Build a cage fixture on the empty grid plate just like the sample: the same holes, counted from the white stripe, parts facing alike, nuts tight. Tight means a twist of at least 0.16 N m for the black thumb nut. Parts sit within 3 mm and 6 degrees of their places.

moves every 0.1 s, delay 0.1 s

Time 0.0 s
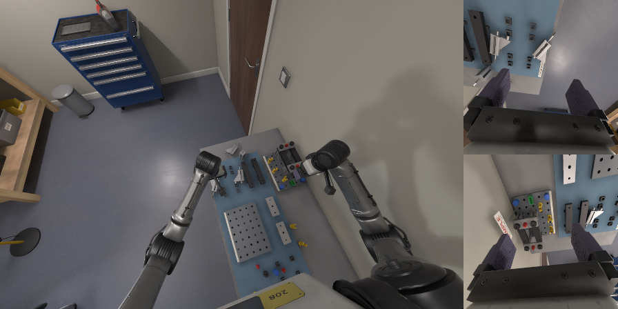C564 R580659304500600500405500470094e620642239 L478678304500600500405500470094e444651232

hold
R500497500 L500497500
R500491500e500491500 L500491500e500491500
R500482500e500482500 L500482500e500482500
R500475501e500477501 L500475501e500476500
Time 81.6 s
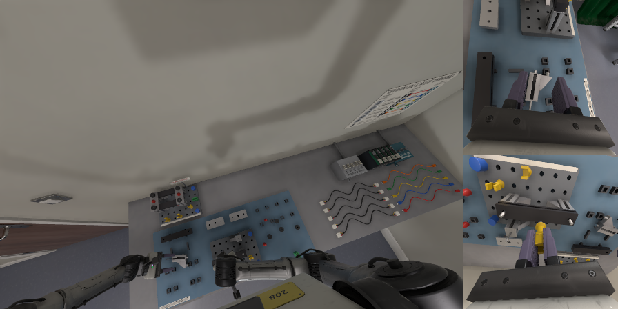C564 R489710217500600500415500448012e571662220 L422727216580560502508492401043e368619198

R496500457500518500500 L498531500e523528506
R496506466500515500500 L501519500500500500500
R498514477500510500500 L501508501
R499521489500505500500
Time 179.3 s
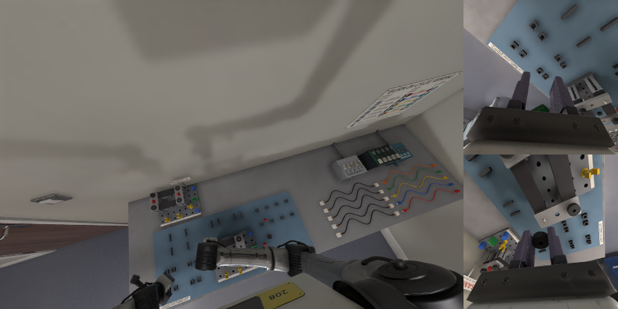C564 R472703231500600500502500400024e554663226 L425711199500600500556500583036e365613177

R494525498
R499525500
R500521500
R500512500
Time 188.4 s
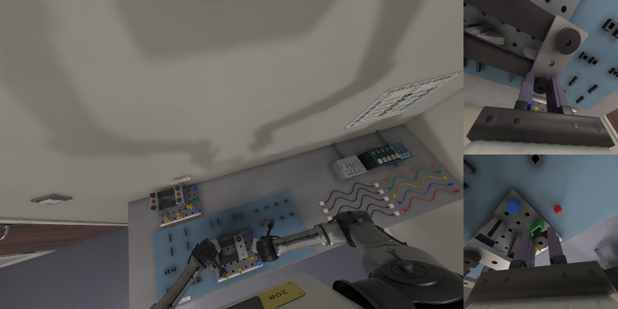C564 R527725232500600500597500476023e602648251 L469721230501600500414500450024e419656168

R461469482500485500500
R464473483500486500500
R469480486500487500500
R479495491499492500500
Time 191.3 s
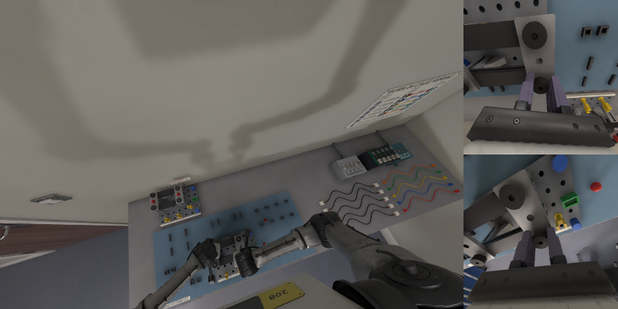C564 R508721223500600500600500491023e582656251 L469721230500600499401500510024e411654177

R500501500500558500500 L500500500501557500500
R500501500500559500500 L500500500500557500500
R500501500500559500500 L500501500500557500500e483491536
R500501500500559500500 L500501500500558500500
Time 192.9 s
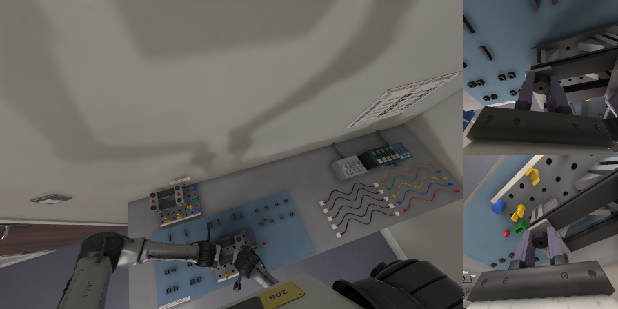C564 R508721223500600500403500526023e570649178 L469721230500600500596500473024e398636235

R500501500500554500500e477489482 L500500500500553500500e500501498
R500501500500535500500e493497495 L500500500500534500500e498502495
R500501500500515500500 L500500500500514500500
hold
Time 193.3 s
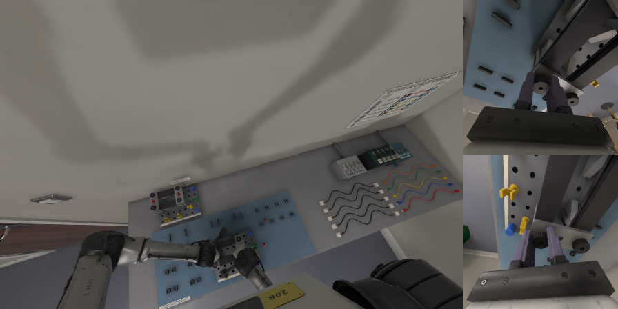C564 R508721223500600500436500577023e561644169 L469721230500600500563500423024e398635236

hold
R500501500500496500510 L500500500500496500510
R500501500500490500508 L500500500500491500507
R500501500500480500500 L500500500500480500500
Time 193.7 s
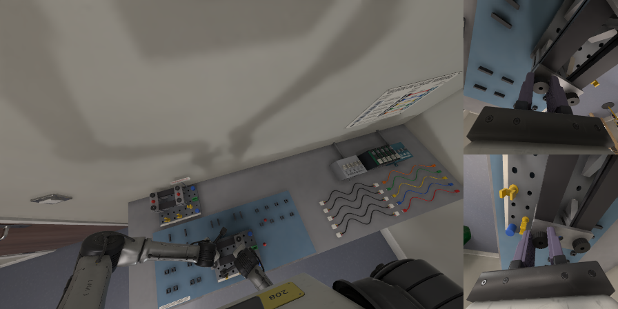C564 R508721223500600500434500575023e561644169 L469721230500600500566500425024e398635235

R500501500500471500500 L501500500500470500500
R500500500500459500500e529515529 L501500500500459500500
R500499501500450500500 L500500501500450500500
R501500501500445500500 L500500501500446500500
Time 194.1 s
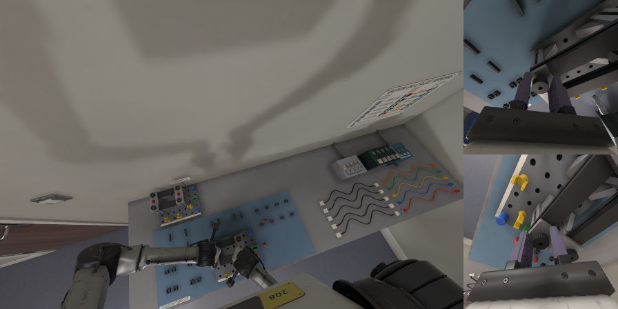C564 R507721223500600500411500545031e569648177 L469721230500600499589500455031e396639228

R500500500499445500500 L500500499500445500500
R500500500499445500500 L500500499501445500500
R500500501499445500500e521512547 L500500500500445500500
R500500500500445500500 L499501500500445501500
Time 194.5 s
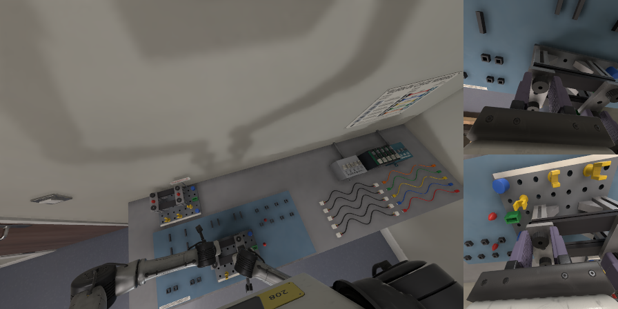C564 R508721223500600500409500459031e581654193 L469721230501600500591499541031e395644212

R500500501500445500500 L500501501500445501500
R500500500499445500500 L501500500500445500500
R500500501499446500500 L500500500500445500500
R500500500499445500500 L500500500500445500500
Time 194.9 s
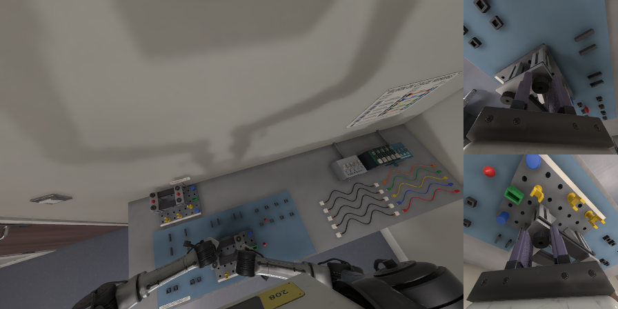C564 R508721223501600500465500406031e586658212 L469721230501600499535500594031e398649199

R500500499499445500500 L501500499500445500500
R500500500499445500500e498499546 L501500500500446501500
R500500501500445501500 L500500500500446501500
R500500501500445501500 L500500501500445500500
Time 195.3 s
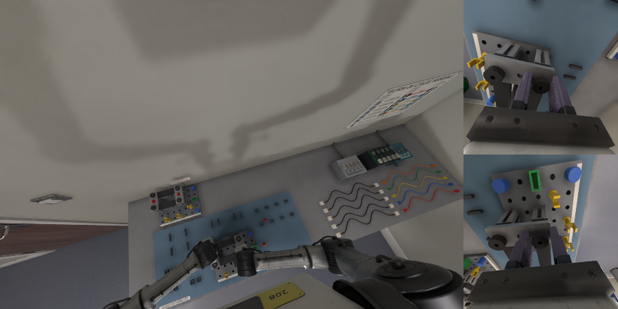C564 R508721223501600500543500410031e587658230 L469721230500600499458501591031e405653185

R500500500499446500500 L500500500500445500500
R499500500499445500500 L500500500500445501500
R499500500500445500500 L500500500500445501500
R500500500500445500500 L500500500500445500500
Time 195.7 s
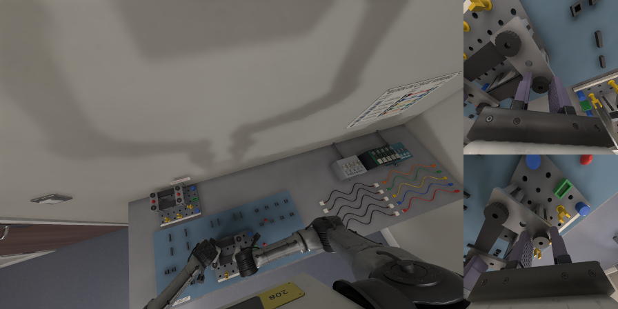C564 R508721223500600500594500467031e584657247 L469721230500600499406501533031e415655172

R500500500499449500469 L500500499500448500469
R500500501499464500500 L500500500500464501500
R500500500500484500500 L501500500500484501500
R500500499500514500500 L500500500501515500500
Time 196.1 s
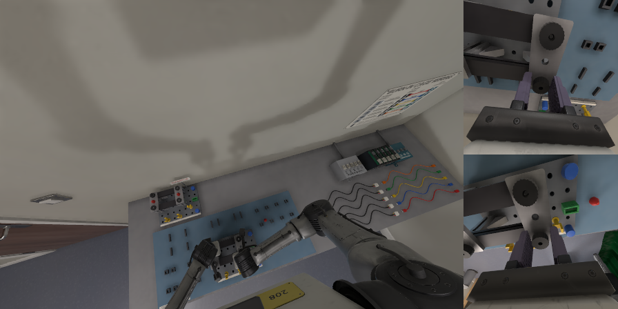C564 R508722223500600500596500528031e577654260 L469721230500600499404500473031e429656162

R499500499500540500500 L500500500501540500500e467499521
R500500500500553500500 L500500501500553499500
R500500500500556500500 L500500501500555500500
R500501500500556500500 L500501500500556500500
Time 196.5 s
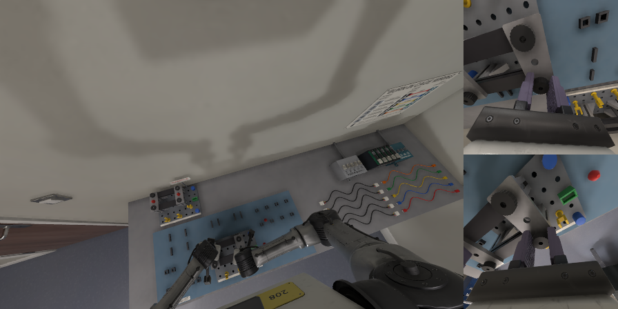C564 R508721223500600500596500474024e582656252 L469721230500600500404500527025e419656168

R500501500500555500500 L500501500500556500500
R500501500500555500500 L501501500500555500500
R500501500500555500500 L501501500500555500500
R500501500500555500500e503501461 L501501500500555500500
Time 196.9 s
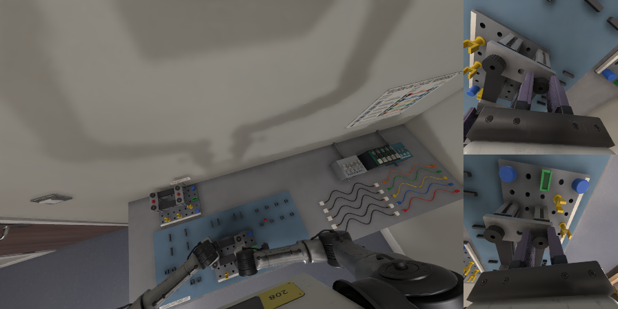C564 R508721223500600499549500413024e587658236 L469721230500600500451500587025e408654181

R499501500500556499500 L501501500500555500500
R499501500500556499500 L501501500500555499500
R500501500501555500500 L501501500500555499500
R500501500501555500500 L501501500500555500500
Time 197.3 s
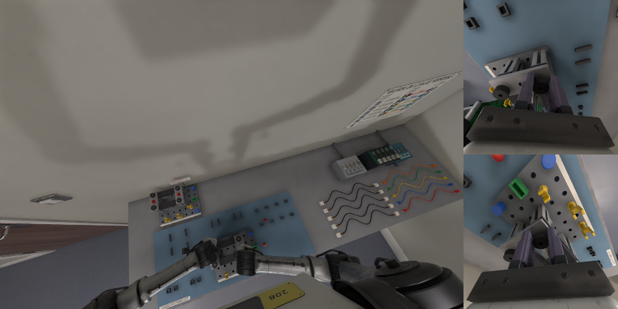C564 R508722223500600499472499404024e587658219 L469721230500600500528500596025e400650194

R500501500501555500500 L501501500500555500500
R500501501500555500500 L501501500500555500500
R500501501500555500500e484492458 L501501499500555500500
R500501501501555500500 L501501499500555499500
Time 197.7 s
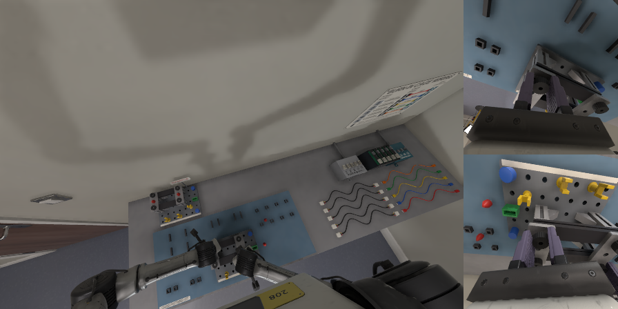C564 R508722223500600499412500452024e584656200 L469721230500600500588500547025e396646207

R500501501501555499500 L501501500500554499500
R500501500500555499500 L500501500500554500500
R500501501500555500500e470485461 L500501500500555500500
R501501500501555500500 L500501499500555500500
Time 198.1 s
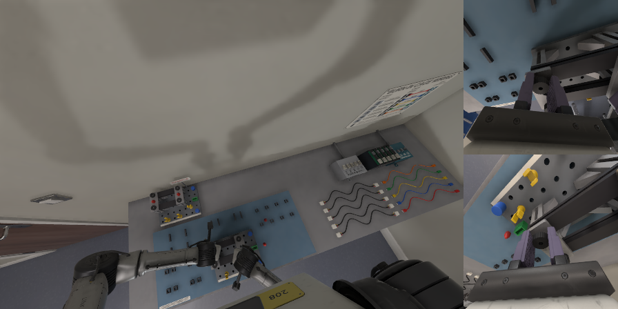C564 R507722223500600499404500529024e574651182 L469721230500600500596500471025e395641222

R501501500501551499500 L500501499500551500500
R501501500500532499500 L500501500500533500500
R501501501500513500500
R501501500500502500500 L500501500500502500500
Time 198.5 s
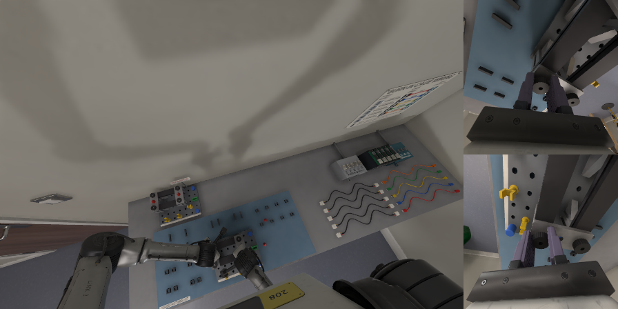C564 R508721223500600500436500577024e561644169 L469721230500600500563500422025e398636235

hold
R500501500500498499510 L500501500500499500510
R500501501500495499507 L500501500500495500506
R500501501500490500500e510506508 L500501500500490500500
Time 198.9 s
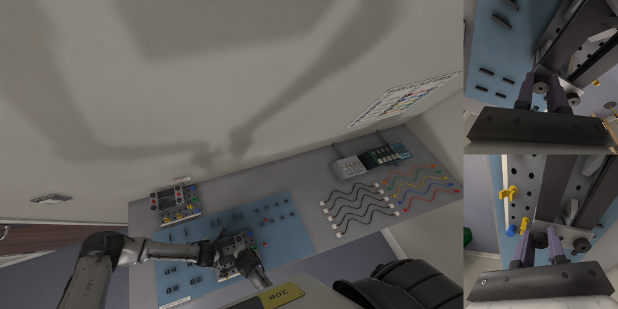C564 R508721223500600500437500577024e560644169 L469721230500600500563500422025e398635235

R500500500500480500500 L501500500500480500500
R500499500500470500500 L501499500500470500500
R499499500500458500500 L501499499500458500500
R499500500499450500500e532516537 L500500500500450500500
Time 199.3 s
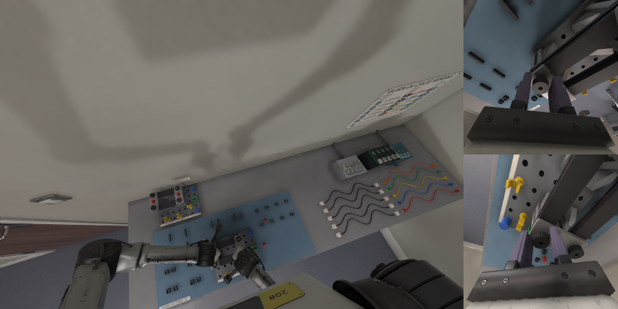C564 R508721223500600500415500553031e566647173 L469721230500600500585500447031e396638230

R500500501499446500500 L501500500500446500500
R501500501499445500500 L500500501500445500500
R500500500500444500500 L500500500500445500500
R500501500500445500500 L500500500500445500500
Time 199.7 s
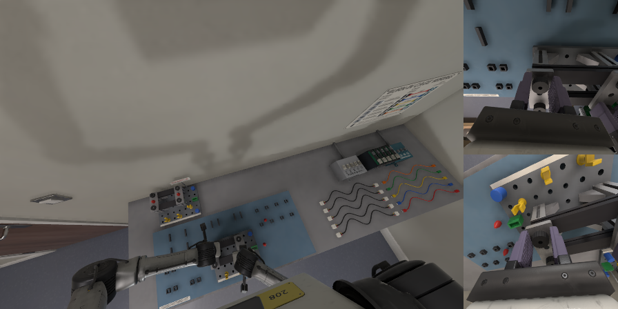C564 R508721223501600500403501478031e578653189 L469721230500600499597500522031e395643216

R500501500499446500500e517510547 L500501500500445501500
R500500500499445500500 L500501500500445501500
R500500500499445500500 L500500500500445500500
R500500500499445501500 L500500500500445500500
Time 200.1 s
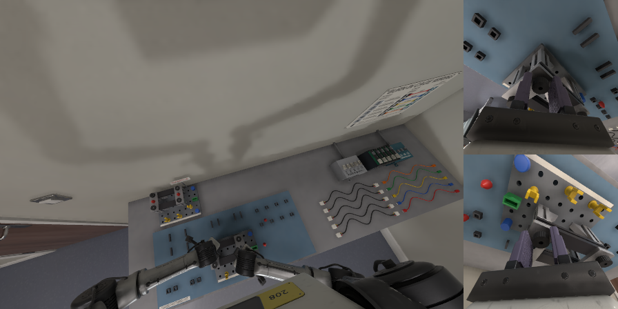C564 R508721223501600500448501415031e586657208 L469721230500600499553500585031e398648202

R500500500499445501500 L500500500500445500500
R500500501500445500500 L501500500500445500500
R500500500500446500500 L500500500500446501500
R499500500500445500500 L499500500500445501500
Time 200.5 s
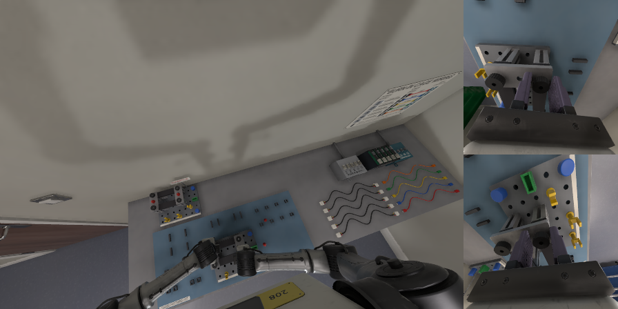C564 R508721223500600500524500403031e588658226 L469721230501600499476501597031e403652188

R500500500499445500500 L501500500500445500500
R500500500499445500500 L501500499500445500500
R500500500500445500500e487494542 L500500500500446501500e526505473
R500500500500446500500 L500500500500446501500
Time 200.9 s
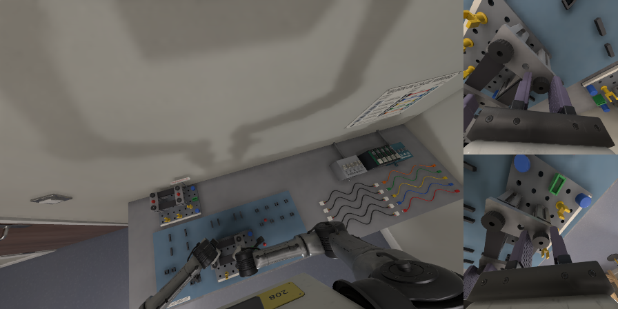C564 R508721223500600500581500441031e585657243 L469721230501600499419501559031e412655175

R499500501499445500500 L500500501500445500500
R500500500499448500469 L500501499500448500469
R500500500500463500500 L500500500500463501500
L500500500
